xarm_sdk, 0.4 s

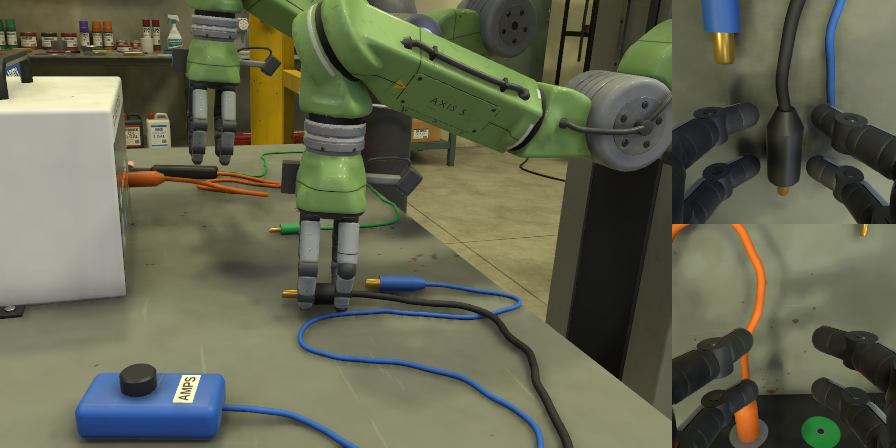R 531 -120 107, 7 0 -100, 0 100 0, 35, tips 18 -26 147, 18 25 146, -18 25 146, -18 -25 147. L 445 174 17, 5 -1 -100, 22 97 0, 30, tips 19 23 146, 18 -23 146, -18 -23 146, -18 23 146. Base. Camera 607 765 293, -27 -91 -31, -96 28 3
right.set_servo_cartesian([531.4, -120.3, 106.8, 180.0, 4.2, -179.8])
right.set_gripper_position(233)
right.move_thumb(18.1, -25.6, 146.8)
right.move_index(18.4, 24.9, 146.3)
right.move_middle(-18.4, 25.3, 146.3)
right.move_ring(-18.4, -25.3, 146.9)
left.set_servo_cartesian([444.6, 173.7, 17.3, -179.9, 2.9, 167.0])
left.set_gripper_position(204)
left.move_thumb(18.6, 23.3, 146.3)
left.move_index(18.4, -23.0, 146.5)
left.move_middle(-18.4, -23.0, 146.5)
left.move_ring(-18.4, 23.0, 146.5)
base.move(0.0, 0.0, 0.0)

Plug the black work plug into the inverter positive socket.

right.set_servo_cartesian([524.0, -119.8, 113.7, 180.0, 4.3, -179.8])
right.set_gripper_position(235)
right.move_index(18.4, 25.3, 146.4)
right.move_middle(-18.4, 25.7, 146.4)
left.set_servo_cartesian([444.8, 173.9, 17.0, -179.8, 3.0, 167.0])
left.set_gripper_position(112)
left.move_thumb(18.6, 17.6, 146.3)
left.move_index(18.4, -14.9, 146.5)
left.move_middle(-18.4, -14.9, 146.5)
left.move_ring(-18.4, 14.9, 146.5)
base.move(0.2, 0.0, 0.0)
